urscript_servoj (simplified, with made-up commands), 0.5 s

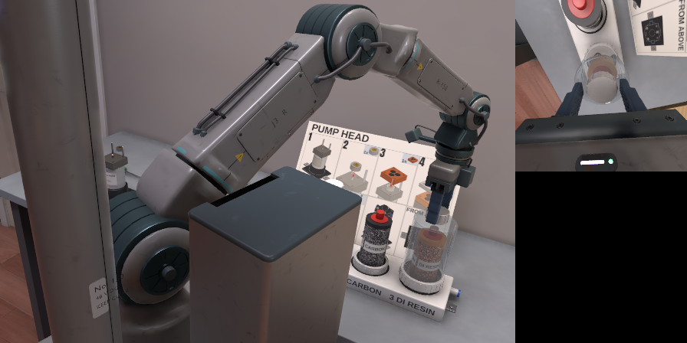R joints 100 47 -8 73 7 61 -111, -103 -606 1024, 0 0 -100, 4 -100 0, 56. Torso joints 601. Base. Camera -351 276 1497, 58 -69 -44, -75 -66 6
servoj([1.7501, 0.8173, -0.1430, 1.2662, 0.1151, 1.0622, -1.9425])
rq_move(126)
set_torso([0.601])
set_base([0.000, 0.000, 0.0000])

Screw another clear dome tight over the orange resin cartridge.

servoj([1.8907, 0.8159, 0.1034, 1.2699, -0.0879, 1.0557, -2.8687])
set_base([0.000, 0.000, 0.0003])
